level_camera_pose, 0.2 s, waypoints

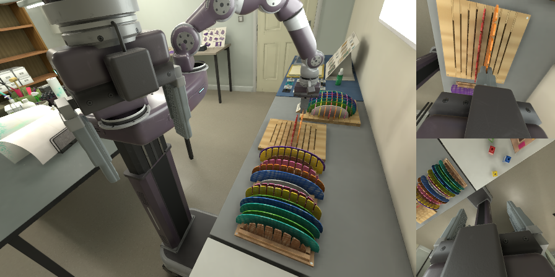R -94 137 191, 0 100 0, -75 0 -66, 94. L 374 449 777, 1 100 1, 89 0 -46, 2. Base. Camera 613, -8 58 81, 99 13 0
R477534298500600500425500434094 L594612444501600501589500454002 B500500500

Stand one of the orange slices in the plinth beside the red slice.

L594621445501600502589500455000 B500499500
